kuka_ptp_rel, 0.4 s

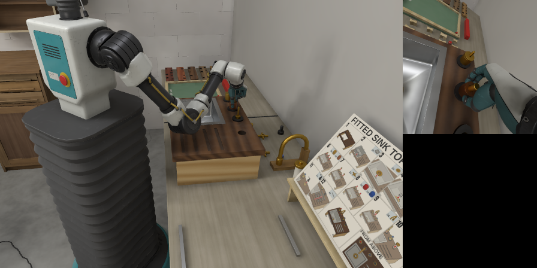R joints 23 21 96 30 -83 -13, 540 -317 180, -1 0 -100, 96 29 -1, 27, tips 14 27 124, 25 69 125, 5 68 124, -10 40 63, -21 39 56. Torso joints 445. Base. Camera -581 -839 786, 72 45 -54, 53 -85 1

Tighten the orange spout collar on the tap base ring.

PTP_REL {A1 1.77, A2 -14.12, A3 -5.07, A4 -40.48, A5 -2.74, A6 38.68}
GRIP(9.9)
SET_thumb({thumb_x 0.3, thumb_y 1.3, thumb_z 0.5})
SET_index({index_x -0.5, index_y -1.3, index_z -0.3})
SET_middle({middle_x -0.1, middle_y -1.5, middle_z 0.5})
SET_ring({ring_x 0.1, ring_y 0.0, ring_z -2.7})
SET_little({little_x -0.5, little_y -0.2, little_z -1.6})
